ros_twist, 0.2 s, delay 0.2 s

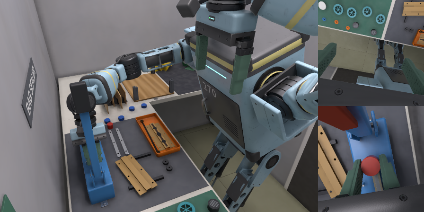R 592 4 950, 0 34 -94, 100 1 0, 28. L 335 289 1344, 0 0 -100, 0 -100 0, 110. Base. Camera 592 634 1529, -31 -79 -53, -93 37 -1

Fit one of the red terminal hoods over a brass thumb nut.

right_twist: {linear: {x: -0.002, y: -0.001, z: -0.025}, angular: {x: -0.02, y: 0.01, z: 0.00}}
right_gripper: {position: 0.000}
left_twist: {linear: {x: 0.000, y: 0.000, z: 0.000}, angular: {x: 0.00, y: 0.00, z: 0.00}}
left_gripper: {position: 0.110}
cmd_vel: {linear: {x: 0.000, y: 0.000}, angular: {z: 0.00}}
